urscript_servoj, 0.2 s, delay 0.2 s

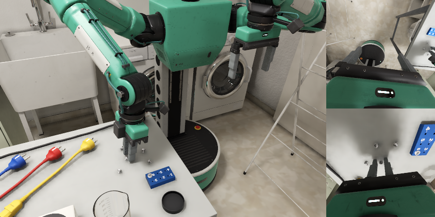R joints -37 133 13 106 109 -56 112, 547 -458 19, 3 -15 -99, 99 16 1, 20. L joints 103 2 -75 75 -81 108 -104, 571 -91 227, 0 0 -100, 0 -100 0, 110. Torso joints 518. Camera 1022 -559 507, -75 33 -57, 40 92 0
servoj([-0.6456, 2.3238, 0.2246, 1.8437, 1.9067, -0.9837, 1.9538]) # right
rq_move(208) # right
servoj([1.7962, 0.0382, -1.3165, 1.3038, -1.4164, 1.8788, -1.8232]) # left
rq_move(0) # left
set_torso([0.518])

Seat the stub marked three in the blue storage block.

servoj([-0.6574, 2.3242, 0.2253, 1.8421, 1.9018, -0.9742, 1.9566]) # right
